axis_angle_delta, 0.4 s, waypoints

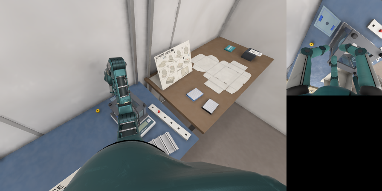R 581 1 229, 0 0 -100, -88 -47 0, 32, tips 0 -24 152, 21 12 152, -21 12 152. Base. Camera 99 -22 781, 56 -18 -81, -30 -95 0

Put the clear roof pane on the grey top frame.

position: 3.2 -0.8 -8.1; rotation: -0.42 0.79 -0.44 8.2; gripper: 3.2; thumb: 0.0 0.0 0.0; index: 0.0 0.0 0.0; middle: 0.0 0.0 0.0
base: 0.0 0.0 0.0
